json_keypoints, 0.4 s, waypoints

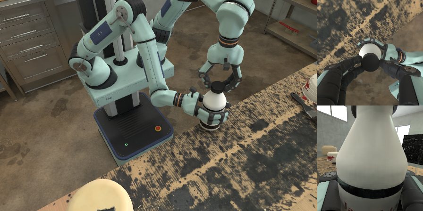R 691 150 121, 77 64 0, 64 -77 0, 32, tips 0 -32 174, 15 23 175, -15 23 175. L 649 122 248, 1 0 -100, -60 -80 -1, 40, tips 0 34 176, 15 -30 178, -15 -26 178. Camera 1073 -386 835, -57 34 -75, 52 85 -2
{"right": {"points": [598.9, 73.7, 121.7, 674.9, 170.1, 121.1, 708.0, 130.0, 121.4], "thumb": [0.0, -31.7, 174.0], "index": [15.2, 22.8, 175.1], "middle": [-15.2, 22.8, 174.9]}, "left": {"points": [648.0, 121.5, 368.4, 630.9, 97.9, 248.2, 666.7, 145.9, 248.6], "thumb": [0.0, 34.4, 176.0], "index": [15.2, -29.9, 178.0], "middle": [-15.2, -26.1, 177.6]}}

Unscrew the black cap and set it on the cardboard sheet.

{"right": {"points": [599.3, 74.2, 122.6, 679.9, 165.0, 121.7, 703.5, 136.5, 121.8], "thumb": [0.0, -9.0, 166.2], "index": [15.2, 14.3, 173.8], "middle": [-15.2, 13.3, 173.3]}, "left": {"points": [645.7, 118.7, 369.4, 647.5, 95.9, 249.4, 644.9, 141.2, 249.4], "thumb": [0.0, 7.3, 166.5], "index": [15.2, -6.1, 170.9], "middle": [-15.2, -5.1, 170.5]}}
